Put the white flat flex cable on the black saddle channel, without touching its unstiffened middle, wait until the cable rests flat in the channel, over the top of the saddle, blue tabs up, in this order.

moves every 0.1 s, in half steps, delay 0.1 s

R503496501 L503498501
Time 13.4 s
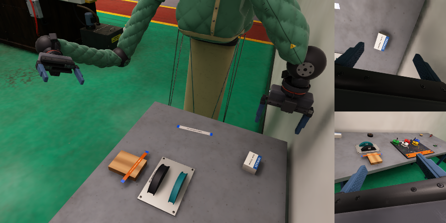C538 R417600415555520419429460442110e437642562 L592614382500600500591500459110e521469434

R503492501 L503494501
R503480501e498482490 L503482501e497494497
R503464501e499464492 L503466501e497476497
R503448503e498452490 L503450501e495464498
R503440503e494450490 L503442503e493460503
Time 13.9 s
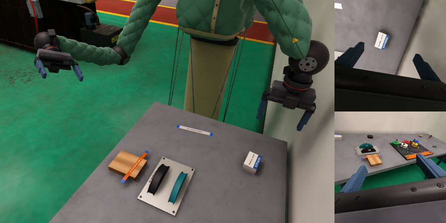C538 R417594415555520419429460442110e437637562 L592608382500600500591500459110e521463434

R503442501e493452488 L503444503e494460502
R503452501e497456488 L503454501e497466497
R503456501e500456489 L503458501e497470497
R503456501e499456492 L503458501e497468497
R503456501e499456492 L503458501e497470497
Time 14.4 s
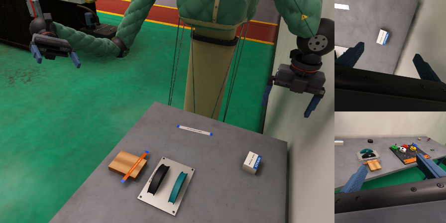C538 R417581415555520419429460442110e436625562 L592595382500600500591500459110e521451435

R503456503e501456491 L503458501e496470495
R503464503e503458492 L503468503e496474491
Re503474492 L503482503
hold
hold
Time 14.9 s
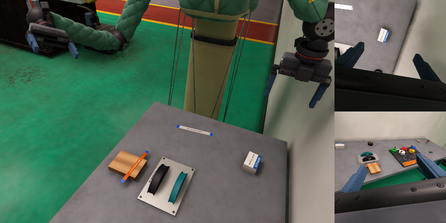C538 R417575415555520419429460442110e437618562 L592589382500600500591500459110e521444434

R502494499
hold
R505494502501500502460
R512498502505500507460
R522504501508502514460
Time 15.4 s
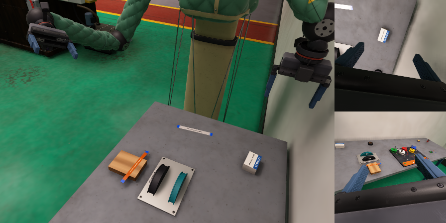C538 R417575415555522419430460441083e436617563 L592589382500600500591500459110e521443434

R546512500512502519460
R574522499515502520469
R599526498515502520500
R618532496515502520500
R627536497515500520500e528514488
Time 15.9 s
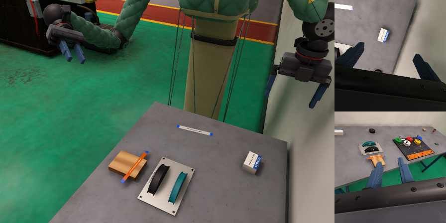C538 R437582414548541422436456437034e436617566 L592589382500600500591500459110e521443434

R628540496515500520500
R627540497516500517500
R623540498516500517500
R626542499517500519500 L503498501
R623544498519498518500
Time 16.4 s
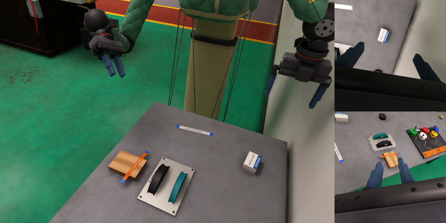C538 R469593412539559429443455431034e446622562 L592589382500600500591500459110e521443434

R623546498519498518500
R624550500519498520500
R624552500521498519500
R622552501521498519500
R621556499523498519500e552508439
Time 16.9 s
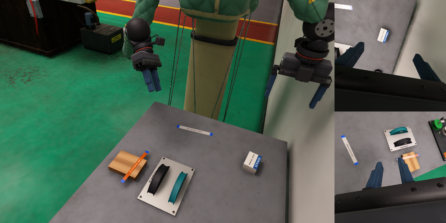C538 R501607411529576442451459423034e460626551 L592589382500600500591500459110e521443434

R616558501523496519500e550504438
R617562501526496520500e557504435
R616564501526496520500e564502434
R612568503527496519500e564498434
R610572504529494518500
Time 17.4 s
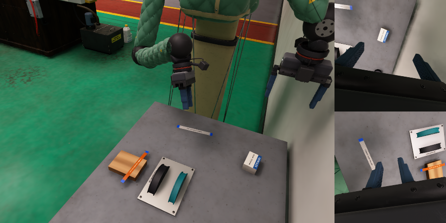C538 R530624411516591461460470413034e475627536 L592589382500600500591500459110e521443434

R604576506532494519500
R598578506534494518500
R578568506533494517500e560486436
R558554508532494515500
R532534508526494511500
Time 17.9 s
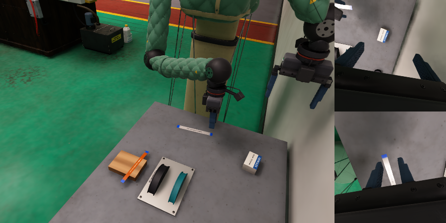C538 R553643411503599490468492406034e491625522 L593589382500600500591500459110e521443434

R514512507520496507500
R502500506512498504500
hold
hold
hold
R499498503
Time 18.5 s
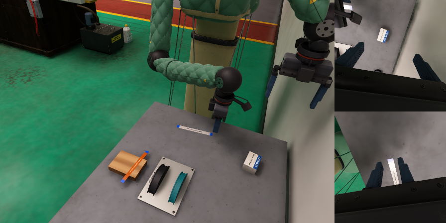C538 R555645412500600500470500405034e494624517 L593589382500600500591500459110e521443434

hold
R498498505
hold
hold
hold
R500520504499498498490
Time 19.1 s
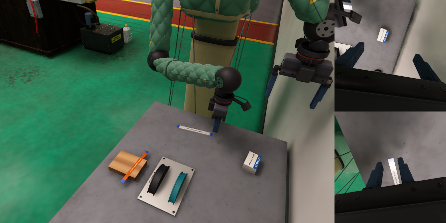C538 R554645412500600500470500405034e494624518 L593589382500600500591500459110e521443434

R498542505
R498544505
R499528503e493500499
R499512503
hold
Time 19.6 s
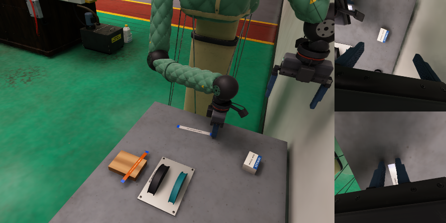C538 R554654413500600500471500404024e493625520 L593589382500600500591500459110e521443434

hold
hold
hold
R501496502
R501494502
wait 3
R499500503
R499502503
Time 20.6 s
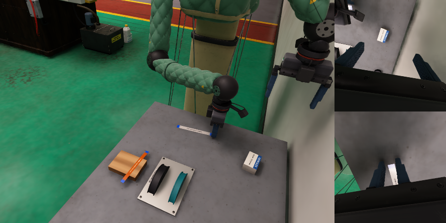C538 R554654413500600500471500404024e493625520 L593589382500600500591500459110e521443434

R502504504
R501504502
R499504503
R499504503
R499496503
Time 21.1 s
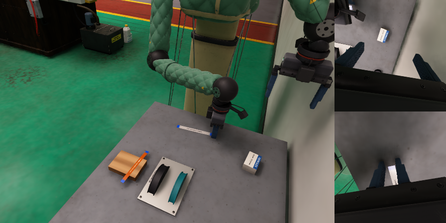C538 R555655413500600500471500404024e494625521 L593589382500600500591500459110e521443434

hold
hold
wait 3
R499498503500500500491
R499500503
hold
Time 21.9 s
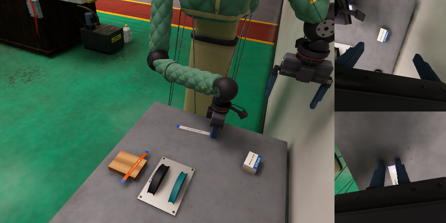C538 R554655413500600500471500404016e494625521 L593589382500600500591500459110e521443434

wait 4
R499486503500498500500
R499470503500494500500
R496450502498486501500
R494436502500478500500
R489426500500470500500e468480459
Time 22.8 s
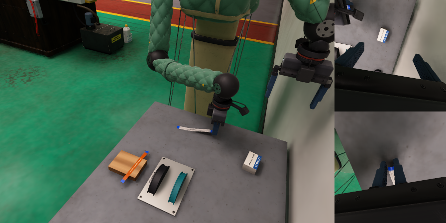C538 R554648413500600500477500403016e492624518 L593589382500600500591500459110e521443434

R481418497500464500500e458474451
R472416495500462500500e453472450
R466416492502460499500e452470448
R464434491502460499500e445468452
R464452491500460500500e432462452
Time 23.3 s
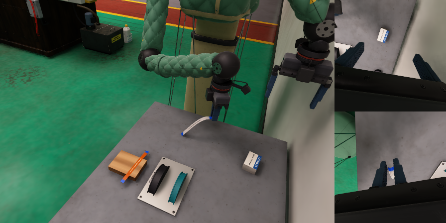C538 R548628411500600500510500401016e479617507 L592589382500600500591500459110e521443434

R462476492500462500500e411454453
R461486490500462500500e394440449
R457496490502462499500e393434452
R459498489502462499500e402432457
R459498491501462497500e406428457
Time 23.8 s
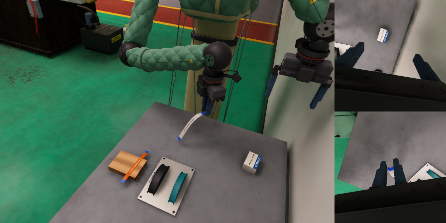C538 R538624408500600500543500410016e455603496 L592589382500600500591500459110e521443434

R461496490499460498500e407422459
R461496490500462500500e429436469
R461498490502462499500e452456483
R464498491502462499500e462468492
R463496489500462500500e465468493
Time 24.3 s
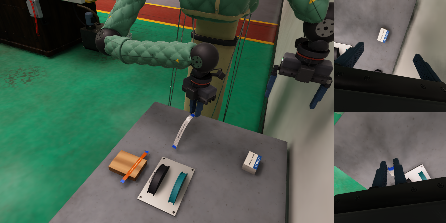C538 R528624406500600501572501430016e437589490 L592589382500600500591500459110e521443434

R465490484496464502500
R465484473490468506500
R471478462481480512500
R470474450470492517500
R474474444467500518500
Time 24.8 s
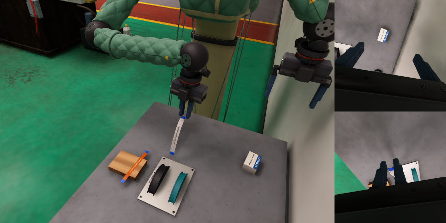C538 R519621398494599491587500451016e430581488 L592589382500600500591500459110e521443434

R474474439467500518500
R474482437467500518500e491472480
R472488438465500519500e494480485
R472494438465500519500e505500496
R474504439467500518500
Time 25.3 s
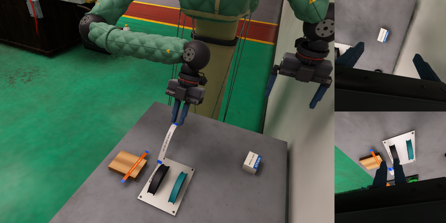C538 R511617382478590462587501451016e428576485 L592589382500600500591500459110e521443434

R474530439469500515500
R478552447477500512500
R484560468486500508500e516516502
R495550487e512512502
R499530498
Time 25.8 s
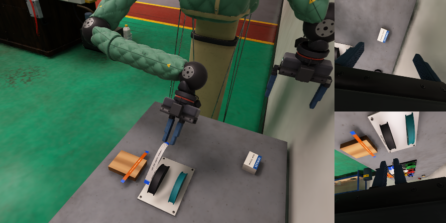C538 R506627369468578445587501451016e431579485 L592589382500600500591500459110e521443434

hold
R502498504
hold
hold
hold
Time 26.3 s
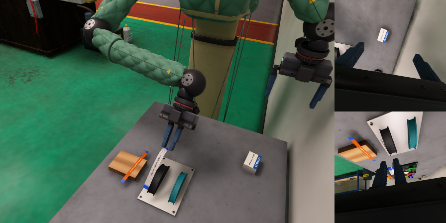C538 R506630369469578445587500451016e431580485 L592589382500600500591500459110e521443434

hold
hold
hold
hold
hold
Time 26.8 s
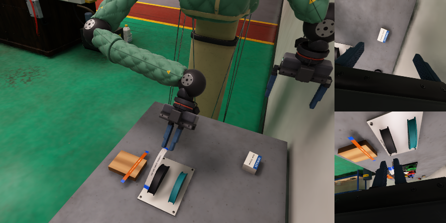C538 R506630369469578445587500451016e431580485 L592589382500600500591500459110e521443434

hold
hold
hold
hold
hold
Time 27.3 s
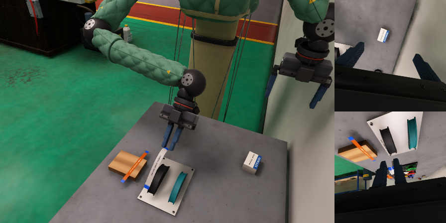C538 R506630369469578445587500451016e431580485 L592589382500600500591500459110e521443434

hold
hold
R502520504500498500500
R504544509502498499500
R509564520508500494500
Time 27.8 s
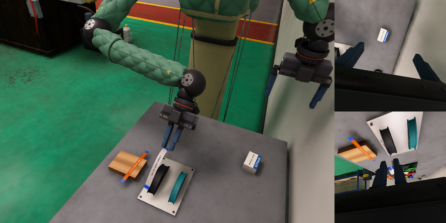C538 R506633369469578445587500451016e432582487 L592589382500600500591500459110e521443434

R512570530516500491500e517522510
R512564528518500490500e515516505
R509548522514500492500
R508534514510500494500
R503522507
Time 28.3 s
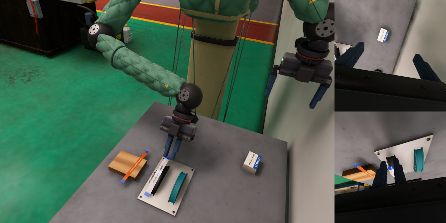C538 R508649375475586455587500451016e435586489 L592589382500600500591500459110e521443434

hold
R502502504
hold
hold
hold
